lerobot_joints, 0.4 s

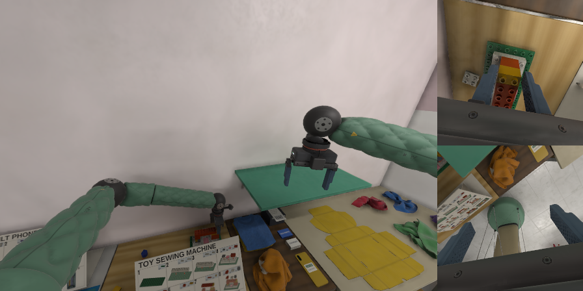R joints 94 53 -74 124 -77 105 -106, 610 -200 581, 0 0 -100, 0 -100 0, 110. L joints 76 34 -105 91 77 -68 -8, 790 131 92, 0 0 -100, -93 -36 0, 36. Torso joints 855. Base. Camera 158 14 873, 92 16 -36, 17 -99 0
{"right_j1.pos": 94.1, "right_j2.pos": 52.5, "right_j3.pos": -73.6, "right_j4.pos": 124.2, "right_j5.pos": -77.1, "right_j6.pos": 104.6, "right_j7.pos": -106.4, "right_grip.pos": 100, "left_j1.pos": 76.4, "left_j2.pos": 33.9, "left_j3.pos": -105.2, "left_j4.pos": 90.6, "left_j5.pos": 77.0, "left_j6.pos": -67.5, "left_j7.pos": -7.7, "left_grip.pos": 33, "t1.pos": 854.7, "forward.pos": 0.0, "left.pos": 0.0, "turn_left.pos": 0.0}

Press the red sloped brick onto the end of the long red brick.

{"right_j1.pos": 94.2, "right_j2.pos": 52.5, "right_j3.pos": -73.6, "right_j4.pos": 124.2, "right_j5.pos": -77.0, "right_j6.pos": 104.7, "right_j7.pos": -106.3, "right_grip.pos": 100, "left_j1.pos": 78.6, "left_j2.pos": 38.9, "left_j3.pos": -105.6, "left_j4.pos": 96.3, "left_j5.pos": 77.3, "left_j6.pos": -68.5, "left_j7.pos": -4.1, "left_grip.pos": 43, "t1.pos": 854.5, "forward.pos": -0.1, "left.pos": 0.0, "turn_left.pos": 0.0}
